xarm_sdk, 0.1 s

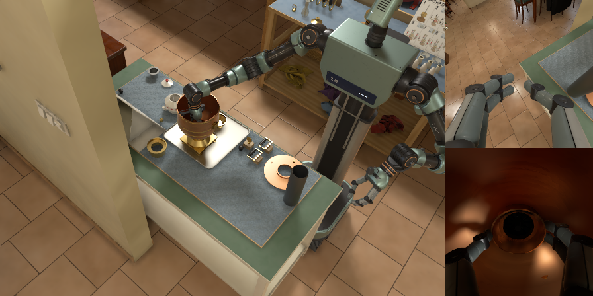R 478 -543 140, -9 4 -99, -48 -88 1, 81, tips 0 -50 146, 12 47 147, -12 48 147. L 510 263 378, 72 -26 -65, -52 -82 -24, 15, tips 0 17 146, 12 -16 147, -12 -15 147. Base. Camera 1432 341 1664, -48 -37 -80, -64 77 4
right.set_servo_cartesian([478.0, -542.7, 140.0, 179.4, 5.7, -28.6])
right.set_gripper_position(545)
right.move_thumb(0.0, -50.4, 145.6)
right.move_index(11.5, 47.1, 146.7)
right.move_middle(-11.5, 48.0, 146.9)
left.set_servo_cartesian([510.2, 263.3, 377.7, -159.3, -46.2, -47.7])
left.set_gripper_position(102)
left.move_thumb(0.0, 16.8, 146.1)
left.move_index(11.5, -15.7, 146.7)
left.move_middle(-11.5, -15.4, 147.0)
base.move(0.0, 0.0, 0.0)

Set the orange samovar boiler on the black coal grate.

right.set_servo_cartesian([477.3, -541.9, 140.2, 179.4, 6.0, -28.6])
right.set_gripper_position(567)
right.move_thumb(0.0, -52.4, 145.6)
right.move_index(11.5, 49.1, 146.7)
right.move_middle(-11.5, 51.0, 146.9)
left.set_servo_cartesian([510.2, 263.3, 377.5, -159.3, -46.3, -47.6])
left.move_thumb(0.0, 17.0, 146.0)
left.move_index(11.5, -15.4, 146.6)
left.move_middle(-11.5, -15.3, 147.0)
base.move(0.0, 0.1, 0.0)
